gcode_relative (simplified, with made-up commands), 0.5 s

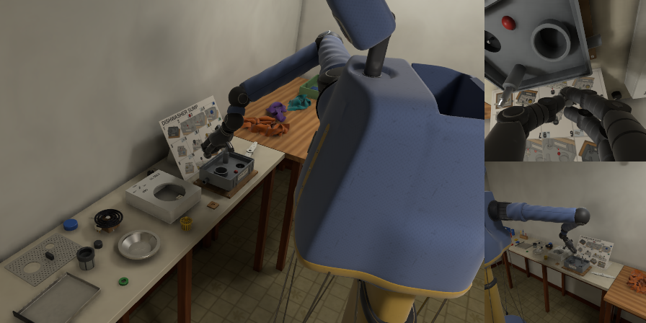R 525 -693 161, 40 -40 -82, 72 70 1, 0, tips 0 -11 177, 15 10 178, -15 8 177. Base. Camera 266 954 1108, 6 -86 -51, -99 -11 8

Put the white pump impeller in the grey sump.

G91 G1 X-111.0 Y-63.9 Z-6.9 A16.7 B17.5 C-7.5 S0.0
